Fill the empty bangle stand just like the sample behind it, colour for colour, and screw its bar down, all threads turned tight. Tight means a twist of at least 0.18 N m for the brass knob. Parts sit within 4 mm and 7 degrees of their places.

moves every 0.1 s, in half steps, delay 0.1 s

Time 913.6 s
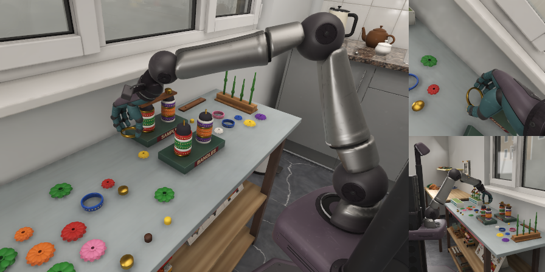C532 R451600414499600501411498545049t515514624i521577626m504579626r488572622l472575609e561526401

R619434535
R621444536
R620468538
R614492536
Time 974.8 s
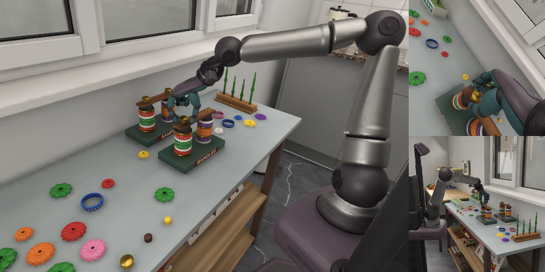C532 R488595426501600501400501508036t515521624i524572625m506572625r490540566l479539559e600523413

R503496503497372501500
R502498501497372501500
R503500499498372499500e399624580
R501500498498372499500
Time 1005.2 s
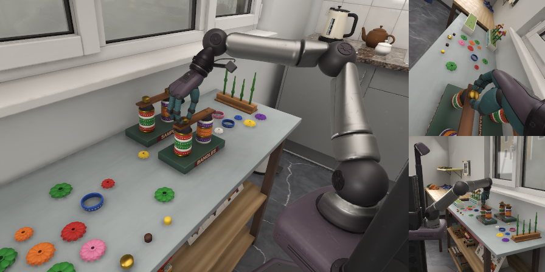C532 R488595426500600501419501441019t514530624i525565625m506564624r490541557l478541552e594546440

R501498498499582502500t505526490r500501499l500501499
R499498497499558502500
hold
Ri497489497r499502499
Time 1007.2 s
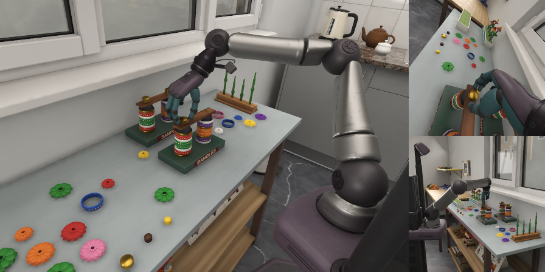C532 R488595426500600501423500436036t515521624i523572625m506572625r490540565l478539559e596544438

R503500499500406500500
R503500499500442500500
R503498499
hold
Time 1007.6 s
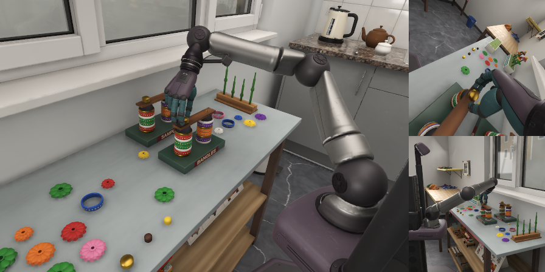C532 R488595426499600500464500407036t515521624i523572625m506573625r490540566l478539559e582557445

Rt500502500m500499500
Rt501511498i500496499m500494498r500500498l501500499
Rt500504500i500500501m500498500r500499500l501500500
Rt501512497i500494499m500494498r500500498l500500499
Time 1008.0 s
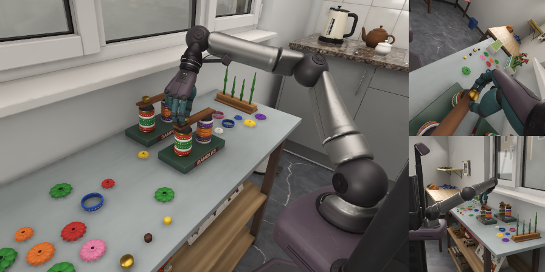C532 R488595426500600500465500406028t516526623i523570624m506569624r490540565l479539559e581557445

Rt500500501i500501501m500500501r500500501l500500501
Rt500510498i500496499m500496499r500501499l500500499
Rt501516496i499494499m500494498r500500497l501500497
Rt502524492i499489497m499490496r500500497l501501497
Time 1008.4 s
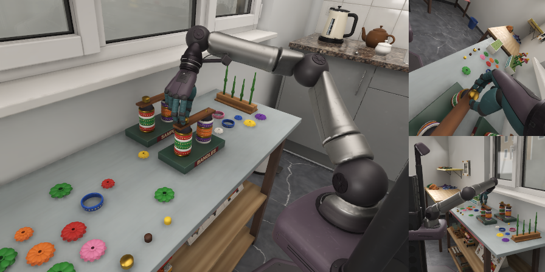C532 R488595426500600500464500407023t515529624i523568625m506567624r490540565l479539559e581557445

Rt502522492r500500497l501501497
Rt503524491i499488497m499489497r500500497l501501498
R501498496500514500500t503524491l500500498
R501498496500542500500i498488497r500500497l500500498
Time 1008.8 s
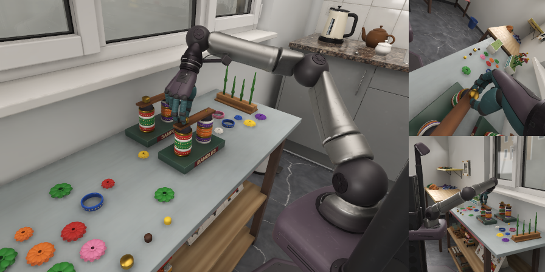C532 R488595427500600500464500407019t515531623i524566625m505564624r490540561l479540555e581557445

R501498496500568500500t503525491l500500498e565462488
R501498496500582500500r500501497l500501498
R501498496499586502500
R501498498499586502500t507525490l500501499
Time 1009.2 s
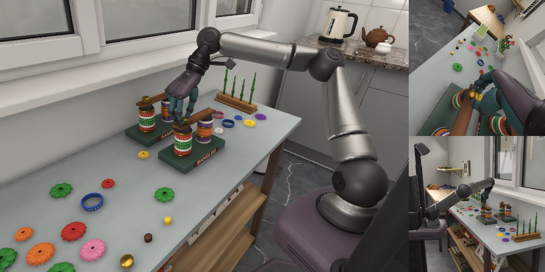C532 R488595426501600501432501427019t512530623i524565625m505564624r490541558l479540552e590551443

R499498497499586502500
R499498497499588502500t510526490r499501499l500501499
R499498497501572503500
R501498496501544503500
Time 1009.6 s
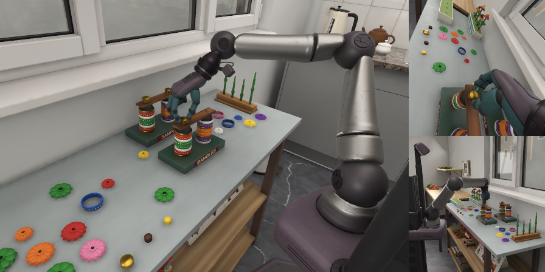C532 R488595427500600500405500469017t509531623i524565625m505562624r490542556l478542551e600537432

Rt513525491r500502499
R499498496500506500500
Rt515524491i498489496m501494497
R500498494
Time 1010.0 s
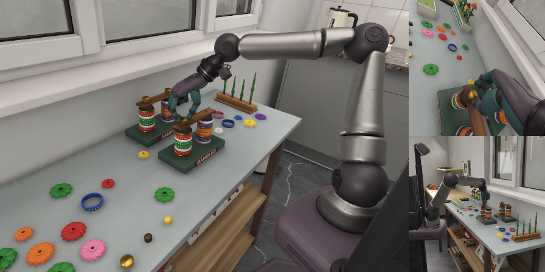C532 R488595427500600501402500482016t509532623i524565625m505561623r490543556l478542551e602531425

Rt512519494i498491497m500496498
Rt504507499i499497500m499498500
Rt499499500i500501500m499501500
Rt500497500i500503500m500503500
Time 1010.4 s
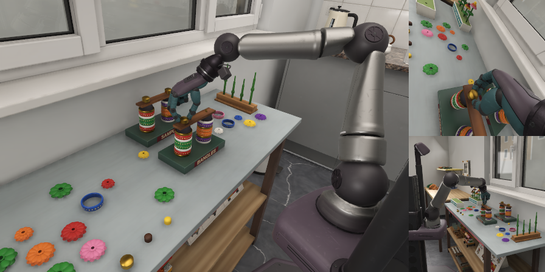C532 R488595427500600501402500482018t509531623i524566625m505562624r490543556l478542551e601531425

Rt501496500i500505500m500505500
Rt505492501i500507501m500509501r500498504l500498504
Rt507492501i500504501l500499503
Rt507494501m501505501r500498507l501498506
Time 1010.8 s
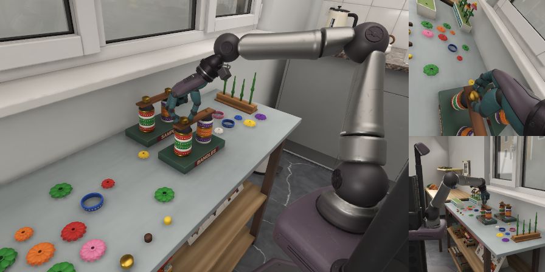C532 R488595426500600501402500482031t510524624i524572625m505569624r490542558l478541553e601531425

R502498501500494500500t503498500l501500503
R502498501500462500500t501501500r500500502l500500503e492548556
R502498501500426500500r500500502l500500502
R502500501500398500500r500500502
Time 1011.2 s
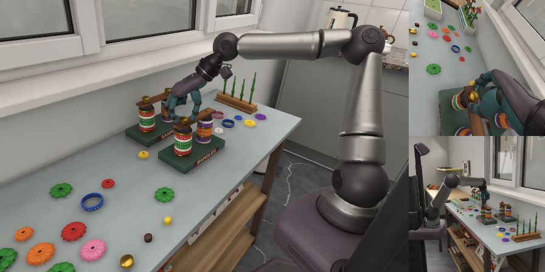C532 R488595426500600501405500470036t515521624i524572626m506572625r490541563l478540557e601533427

R502500501500388500500
R503500499500386500500r500500502l501500501
R503500499500392500500e394584540
R501500498498424499500r500499501
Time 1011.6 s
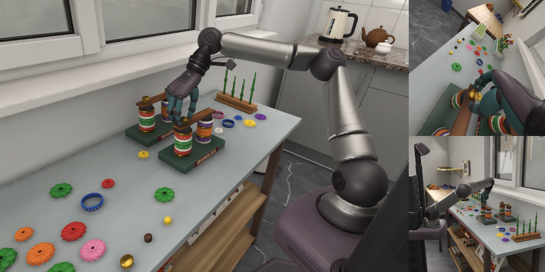C532 R488595426499600501442500418035t515521624i524572626m506572625r490541565l479540559e591551443

R501500498499460497500l500499501
R503498499501486498500
Rt500503500i500497499m500497500
Rt500507499i499496499l500500499
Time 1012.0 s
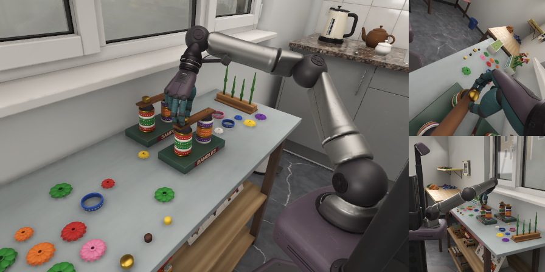C532 R488595426500600500465500406035t515521624i524572626m506572625r490540566l479539560e580558446

Rt500503500i500497500l501500500
Rt501509498i499495499m500497499r500500499l500500499
R503498499t500502501i500497501m500496501r500501500l500500501
Ri500498500m500498500
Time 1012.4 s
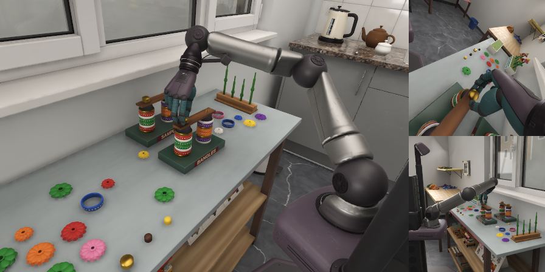C532 R488595426500600500465500406025t515527623i523567625m506568624r490540565l479539559e580558446

Rt501508498i500496499m500497499r500500499l501500499
Rt502519493i499491497m500493496r500500497l501500497
R503498499500506500500t503525490i499489496m499490495
R503498499500528500500m499491496r500500497l501500497
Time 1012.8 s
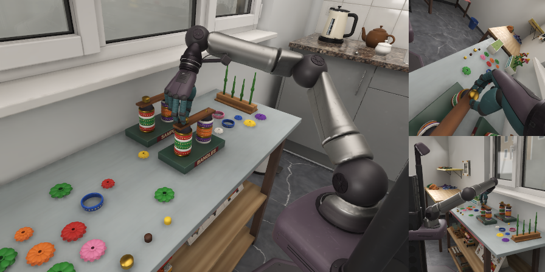C532 R488595426500600500465501406021t515529623i524566625m506565624r490540564l479539558e580558446

R503496497499556502500t503525491i498487496m499490497r500500497
R503496497499576502500l501501498
R501496496499584502500r500500497l500500498
R501498498499586502500t507525491l500500498
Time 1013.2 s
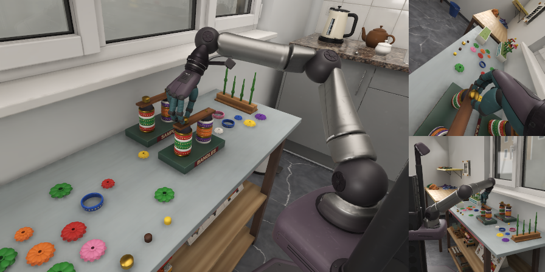C532 R488595426500600500437500422019t511530623i524564624m505564624r490540561l479539555e588553444

R500498500499582502500t510525491r500501497l500500498e558428446
R501498498500558500500
Rt513524491i498488496l500501498
Rt515524491r499501498
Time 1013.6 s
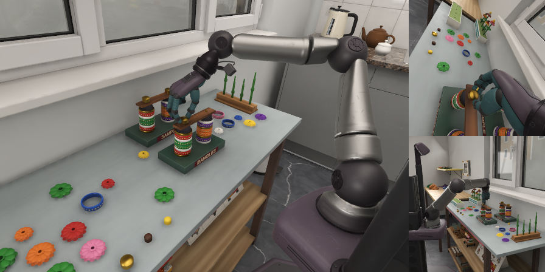C532 R488595427500600500411500455016t508532623i524564624m505561623r490541558l479539553e599541436

hold
hold
Rt508512497i498493498m500497499
Rt499500500i499500500m500501500r501500501
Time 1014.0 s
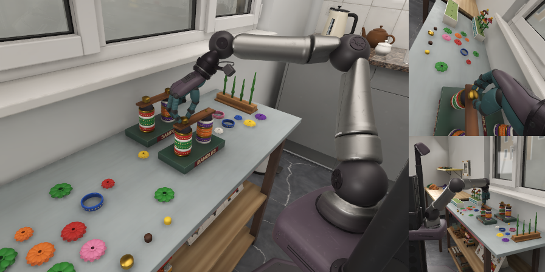C532 R488595427500600500410500457016t508532623i525564624m505561623r490542556l479540551e599540435

Rt500498500i500502500m500502500
Rt501496500i500504500m500504500
Rt504489500i501511500m500511500r500499502l500500502
Rt507488501i500508500m501513501r499500504l500499503
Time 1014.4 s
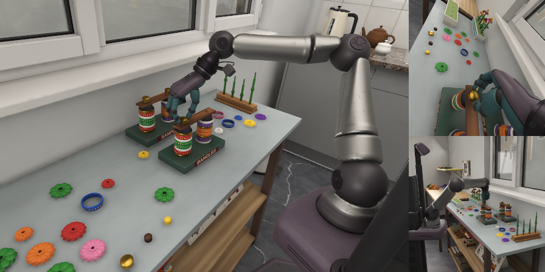C532 R488595426500600500410500457023t507527623i524567625m505564623r491541557l479540552e599540435

Rt507490501i500505500m501509501r499499503
Rt505497501m501504501l500499505
Ri499501501r500500504
Rm500500501
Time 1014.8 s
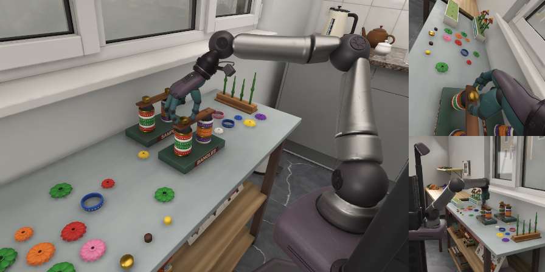C532 R488595426500600500410500457043t514517624i524574625m506575624r490540561l478539556e599540435

Rr500501503l501500502
Rr500500502l501500502
hold
hold
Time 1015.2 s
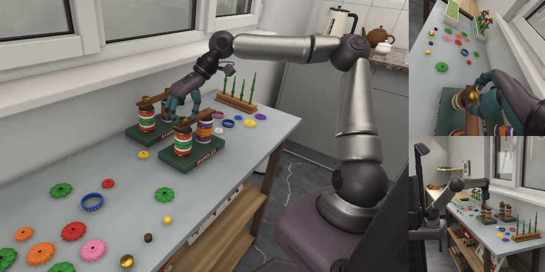C532 R488595426500600500410500457042t515518624i523575626m506575625r490541565l479539559e599540435

R503498499500462500500t500503500i500498500m500498500r500499501
R503498499500424500500t501512498i500493499m500494498r500500499l500500498
R502500501500394500500t500504500i500497500m500498500r500500501l500500499
R502500501500392500500t501512498i500493499m500494499r500500498l500501498e403590550
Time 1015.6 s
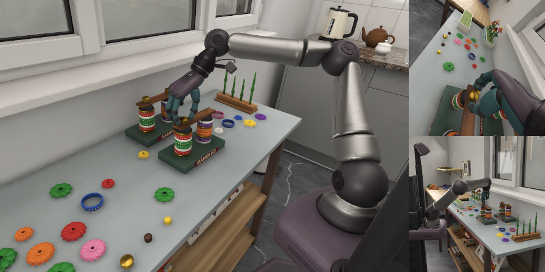C532 R488595426500600500424500435032t515524623i523571625m506571624r490540565l479539559e596545439

R504500499500422500500t500499501i500499500m500500501r500500501l500500501
R506502500t501510498i499494499m500494499r500500499l500500499
R506502500500486500500t501519494i499490498m500491497r500500497l501501498
R504500499t502521493i499489497m500489496r500500497l501501497
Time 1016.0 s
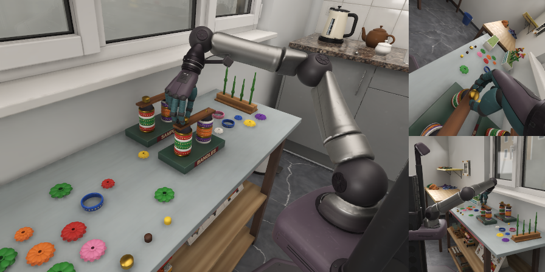C532 R488595426500600500457500410023t516529623i523567625m506568624r490540565l478539558e583557446

Rt501512497i500492498m500495498r500500497
Rt501509498i499494499m500496499r500500497l500500498
Rt502519494i499489497m499491497l500500498
R503498499500504500500t503527489i498485495m499488495r500500497l500500498
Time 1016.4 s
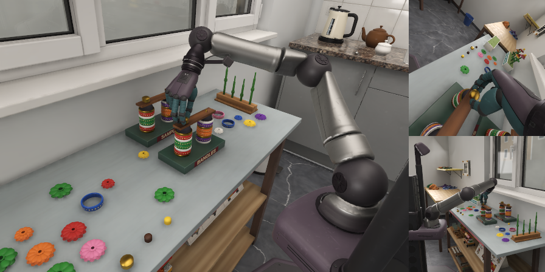C532 R488595426500600500458500409021t516530623i523566625m506566624r490540561l479540555e583557446

R503498499500516500500t503528489r500501497l500501498
R503498497500530500500t503529488i498484495m500487495l500501498
R503498497500540500500r500501498l500501498
R503498497499546502500r500501498
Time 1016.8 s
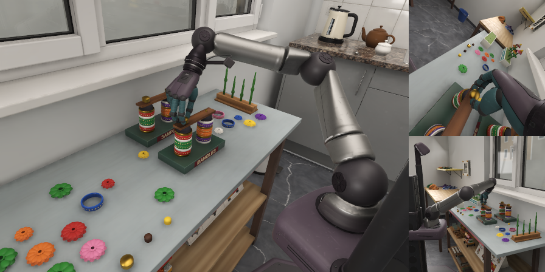C532 R488596426500600501449501414019t514531623i524565625m506565624r490541558l478541552e585555445

R503498499499548502500t506526490i497487496m500488496l500501499
R503498499499548502500t508529488i497486495m500487495r499501499
R501498498500546500500m499486494r499501499
R501498496500546500500t511529488
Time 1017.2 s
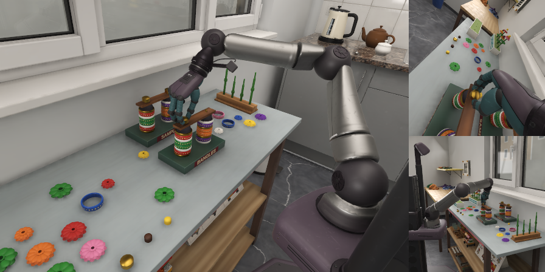C532 R489596426500600500427500432018t510531623i524564625m507566625r490542556l478542551e593549442

R501498496499546502500t512529488
R501498496499546502500
R501498498499532502500t514529488
hold
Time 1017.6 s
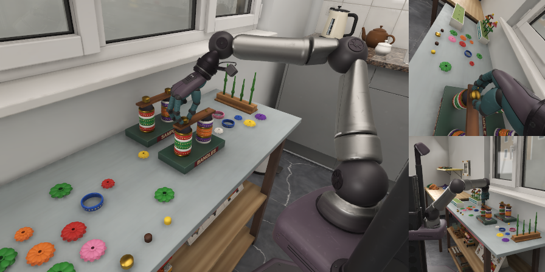C532 R489596426500600500412500453018t508531622i524563624m505566624r490543556l478542551e599542436

Rt516529488
hold
R501498498500502500500t517530487
hold
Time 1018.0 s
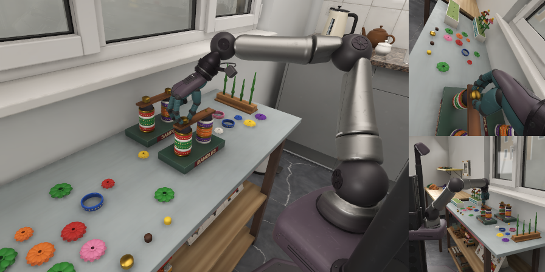C532 R489596426500600500410500457018t509531623i524563624m505566624r490543556l478542551e600540435

Rt517530487i497486495m500485494
Rt502516495i499494498m500493497
Rt492499500i501501500m500500501
Rt487492501i501505501m500503501
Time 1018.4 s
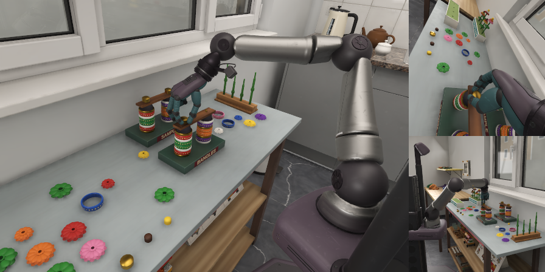C532 R488596425500600500410500457012t525536622i523561624m505565624r490543556l478542551e600540434

R501496504t487492501i501507501m500505501
Rt490488500i500511501m500511500r500499502l500499501
Rt496489500i500510501m501509500r501497503l501498505
Rt501492500m501504500r500498506l500499503
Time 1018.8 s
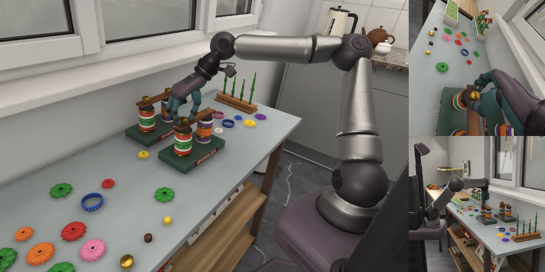C532 R488596426500600500409500458033t512523624i524570625m505573625r490542557l478542552e600539434

Rt503497501i499503500m501500500r500499504l501498505
Rt503500501r500500503l501499504
Rr500500502
R503490499r500500502e501502503
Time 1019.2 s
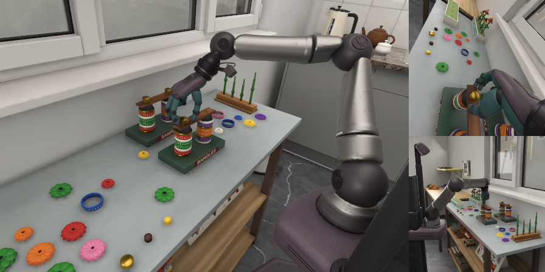C532 R488596426500600500410500457042t514518624i524575625m506575625r490540562l479539557e600539434

R503476497r500500502l500500502e501498498
R500462487t501500500r500500502e499492491
R497456472r500500502e495484484
R491470446r500500502e488478479
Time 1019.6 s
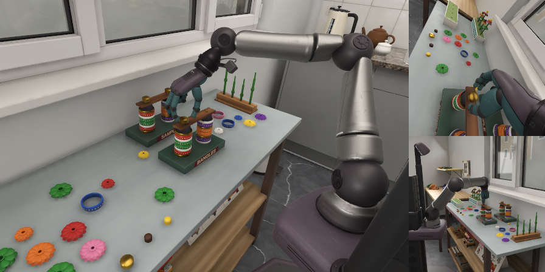C532 R488592425500600500409500457042t515518624i523575625m506575625r490540565l478539560e600539434

R484498417e481476475
R477524393e473474472
R475540380e464474469
R474546375e458472467
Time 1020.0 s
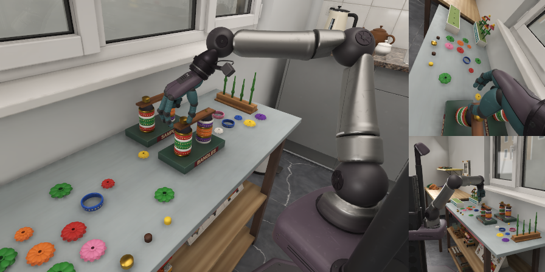C532 R485592411500600500410500457042t515518625i523575625m506575625r490540566l478539560e597535430

R475548374e451474463
R475548374e446474459
R475546374e440474453
R477546374e435476449
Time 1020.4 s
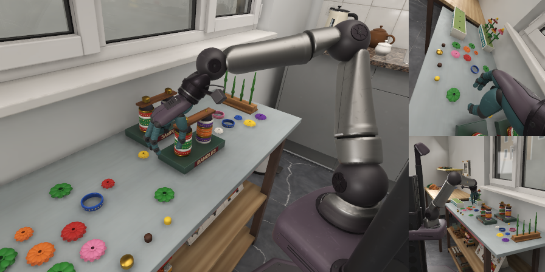C532 R480600389500600500410500457042t515518624i523575625m506575625r490540566l478539560e589530423

R477546374e432478446
R477546374e427482440
R475546374
R475546374
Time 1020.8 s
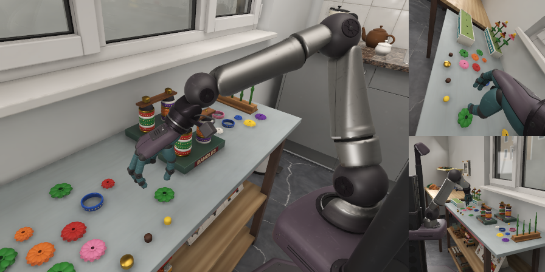C532 R475609367501600500410501457042t515518625i523575625m506575625r490540566l478539560e577526414

R475546374
R476544376
R477542379501498503500
R480538394
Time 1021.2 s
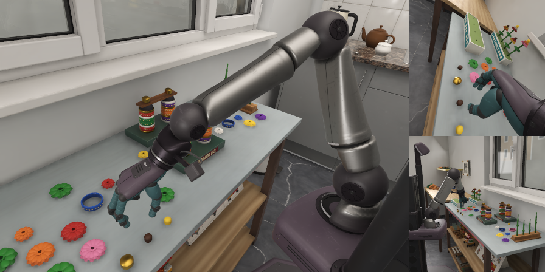C532 R470617346500600500410500457042t515518624i523575625m506575625r490540566l478539560e563525401

R487528420
R493516451
R497506476
hold
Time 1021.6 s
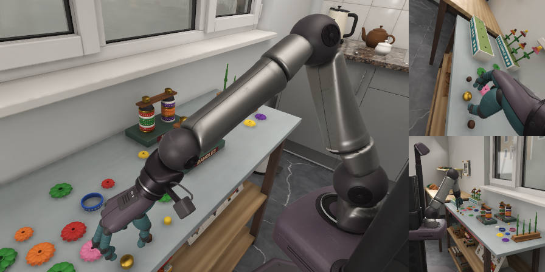C532 R467622333500600501410500457042t515518625i523575625m506575625r490540566l478539560e555526391

hold
hold
R502508501
R501518503
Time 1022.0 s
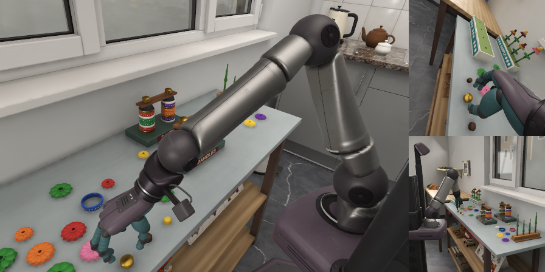C532 R467622332500600501410500457042t515518625i523575625m506575625r490540566l478539560e554526390

R501532503
R502540501t500506500i500495500m500494500
R502538501t500512500i500489500m500488500
R503530499t500512500i500489500m500488500
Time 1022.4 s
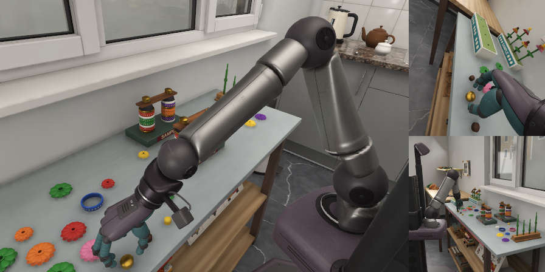C532 R467628332500600501410500457036t515521625i523572625m506572625r490540566l478539560e552527389

R502518501500500500500t500502500i500499500m500499500
Rt500505498i500499499m500499499r500500498l500500498
Rt501508498i499498499m500499499r500500497l501500497
Rt501509498i500495499m500496499
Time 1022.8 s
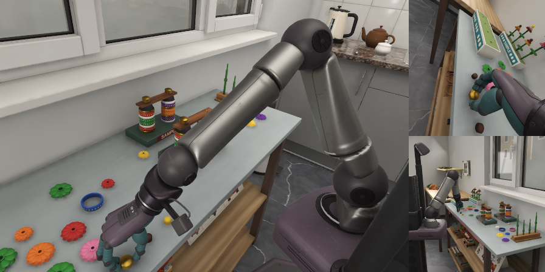C532 R467631332500600501410500457023t515528624i524567625m507566625r490540565l478539559e550528388

Rr500500497l501501497
Rm500496499r500500497
Rl500500498
Rr500500497l500500498
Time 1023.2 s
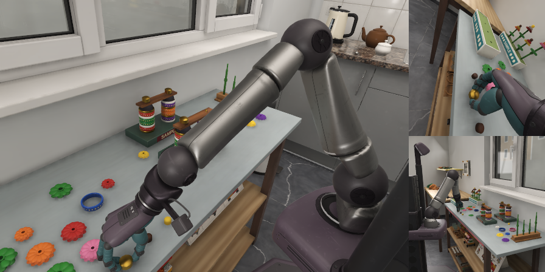C532 R467631332500600501410500457021t515529624i524566625m507565625r490540561l479540555e550528388

Ri499496499l500500498
hold
Rr500501498l500501498
hold
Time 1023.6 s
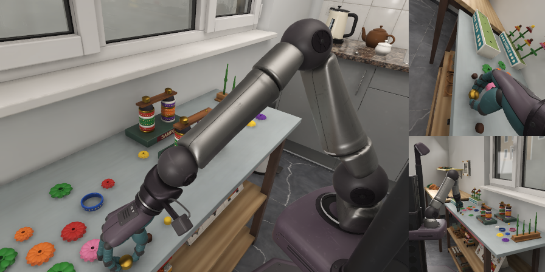C532 R467631332500600501410500457021t515529624i524566625m507564625r490540559l479540553e550528388

hold
R503482499r500501499l500501499
R502464501500498500500
R506434515500494500500e526498549
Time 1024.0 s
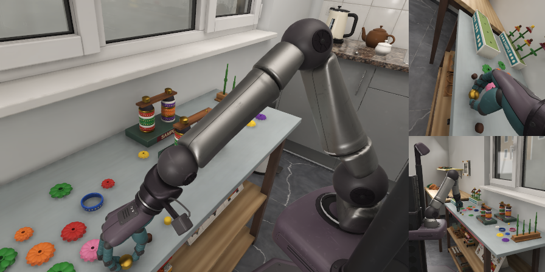C532 R467630332500600501410500457021t515529624i524566625m507564625r490541557l478541552e550528388

R513416536500488500500r499501499l500500499e539498572
R521412568500484500500
R529424596500480500500
R535440615500480500500
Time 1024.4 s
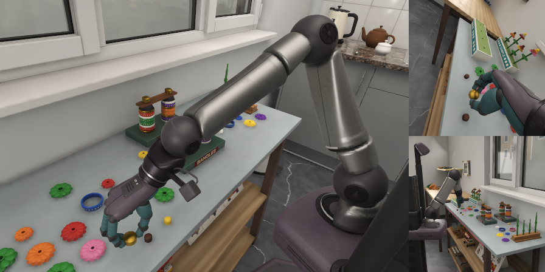C532 R469617339500600501413500451021t515529624i524566625m507564625r490542556l478542551e557527398

R539448623500478500500
R541450623500478500500
R541450623498478499500
R539452625499478497500e566548594
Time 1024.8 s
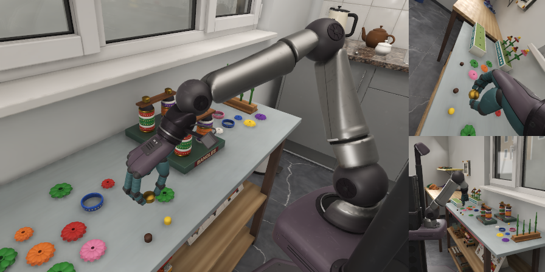C532 R475607360499600501420500440021t515529624i524566625m507564625r490542556l478542551e570530416

R539452625501478498500e563552584
R540454625501480498500
R540452625500480500500
R540452625500480500500
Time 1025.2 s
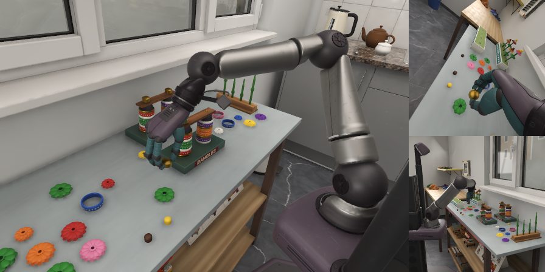C532 R482599382499600501428500431021t515529624i524566625m507564625r490542556l478542551e581538430

R539454625501478498500
R539454625501478498500
R539458625501478498500
R540464627501478498500
